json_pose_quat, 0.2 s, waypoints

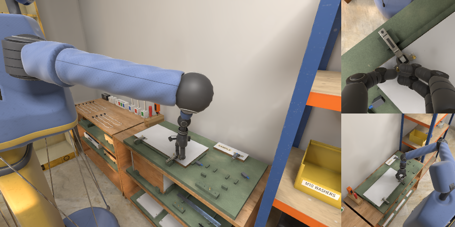R 672 -309 60, -2 9 -100, 46 88 7, 1, tips 0 -13 158, 15 11 160, -15 9 159. Base. Camera 133 -1008 751, 51 76 -40, 83 -56 -1
{"arm": {"position": [0.672, -0.309, 0.060], "rotation": [0.021, -0.237, -0.970, -0.041], "gripper": 0.001, "thumb": [0.000, -0.013, 0.158], "index": [0.015, 0.011, 0.160], "middle": [-0.015, 0.009, 0.159]}, "base": [0.000, 0.000, 0.000]}

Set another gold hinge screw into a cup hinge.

{"arm": {"position": [0.675, -0.309, 0.053], "rotation": [0.020, -0.243, -0.969, -0.041], "gripper": 0.000, "thumb": [0.000, -0.012, 0.158], "index": [0.015, 0.010, 0.159]}}
